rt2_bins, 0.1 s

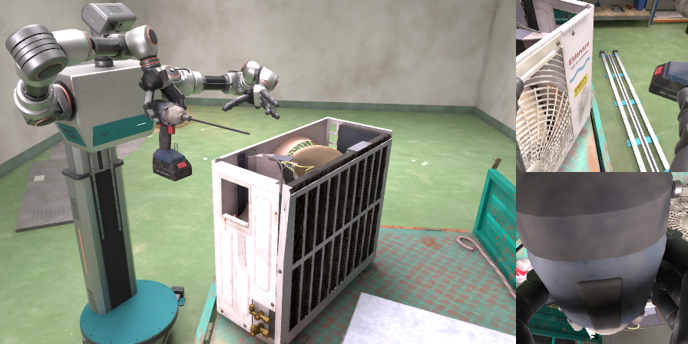R 401 -33 1242, 35 3 -94, 6 100 5, 57, tips 0 -38 145, 23 32 147, 0 36 147, -23 34 147. L 523 208 1233, 31 -92 -26, -95 -32 0, 126, tips 0 76 145, 23 -102 130, 0 -74 147, -23 -102 130. Base. Camera 1362 -867 1583, -55 74 -39, 80 60 1

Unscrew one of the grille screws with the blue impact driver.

0 115 142 125 128 128 128 170 128 128 128 128 128 128 128 128 128 128 128 128 128 128 128 128 128 128 0 128 128 128 128 128 128 128 128 128 128 128 128 128 128 128
